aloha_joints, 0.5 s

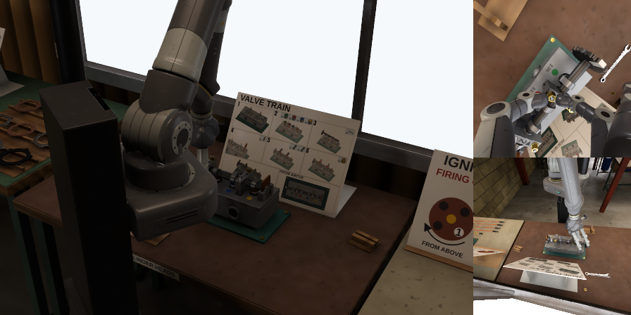R joints -31 36 22 131 -63 13 38, 319 349 157, 7 16 -99, 41 90 17, 11, tips 0 -19 158, 30 124 157, 0 16 160, -30 124 157. Torso joints 932. Base. Camera -316 -1042 1078, 41 76 -51, 88 -47 0
[-0.543, 0.627, 0.390, 2.287, -1.108, 0.229, 0.670, 0.07, 0.000, -0.019, 0.158, 0.030, 0.124, 0.157, 0.000, 0.016, 0.160, -0.030, 0.124, 0.157, 0.932, 0.000, 0.000, 0.000]

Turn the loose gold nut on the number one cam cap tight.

[-0.538, 0.625, 0.392, 2.286, -1.102, 0.228, 0.670, 0.00, 0.000, -0.013, 0.156, 0.030, 0.119, 0.161, 0.000, 0.008, 0.157, -0.030, 0.119, 0.161, 0.932, 0.000, 0.000, 0.000]
